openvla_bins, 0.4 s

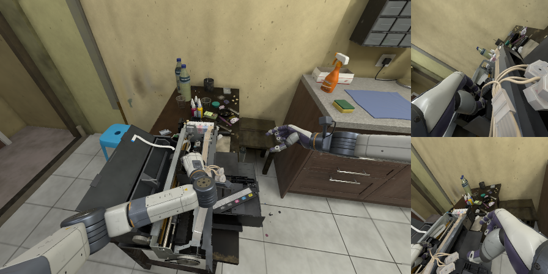R 251 16 650, -82 37 44, 10 -67 74, 50, tips 15 3 124, 15 91 126, 6 44 74, -10 40 66, -21 39 59. L -65 120 722, -40 27 88, 2 96 -28, 0, tips 15 -36 125, 16 -59 126, 6 -43 74, -10 -41 66, -22 -39 59. Base. Camera 1451, 0 -74 -68

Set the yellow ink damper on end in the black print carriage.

128 128 128 128 128 128 132 128 128 128 128 128 128 128 128 128 128 128 128 128 128 128 129 124 127 120 140 130 1 130 117 123 130 137 124 128 128 125 128 128 125 129 127 126 128 128 128
